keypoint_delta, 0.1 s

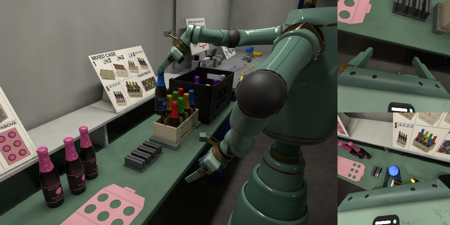R -36 240 1001, -68 74 1, 1 0 100, 30. L 104 526 661, -56 77 32, 49 -1 87, 110. Base. Camera 610, 0 41 91, 100 -1 0

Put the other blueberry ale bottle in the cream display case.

R501514498501500506501500494 L500500500
